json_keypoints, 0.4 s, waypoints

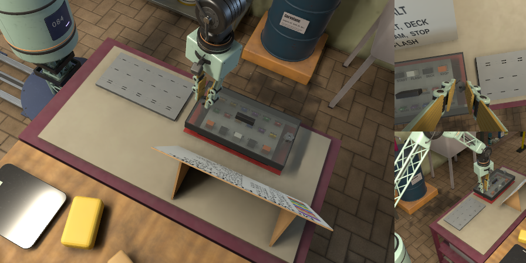R 839 -146 967, 0 0 -100, -96 27 0, 27. Base. Camera 1022 -716 1800, -16 47 -87, 89 44 8
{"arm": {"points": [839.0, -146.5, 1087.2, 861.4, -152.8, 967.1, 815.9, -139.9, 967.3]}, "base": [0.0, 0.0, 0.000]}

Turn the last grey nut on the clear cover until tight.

{"arm": {"points": [838.9, -146.6, 1087.2, 844.4, -154.4, 967.2, 833.0, -138.0, 967.2]}, "base": [0.1, 0.0, 0.000]}
